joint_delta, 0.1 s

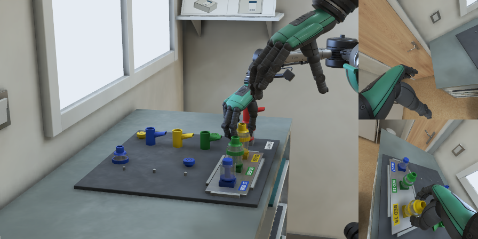R joints 128 97 -120 134 -96 57 -173, 399 -270 83, 0 0 -100, 85 53 0, 43, tips 15 18 124, 24 76 126, 6 75 125, -10 40 66, -21 39 60. L joints 111 68 -59 116 87 -104 46, 422 265 336, -1 0 -100, -100 -3 1, 96, tips 15 12 123, 21 -106 124, 4 -106 125, -13 -107 122, -28 -104 102. Torso joints 259. Base. Camera 678 1174 553, -7 -96 -28, -100 8 -2

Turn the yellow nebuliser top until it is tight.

R430496559498504487497484t500501500i500496500m501498500r500500500l500501500 L496502498503498504501500 T503 B500500500
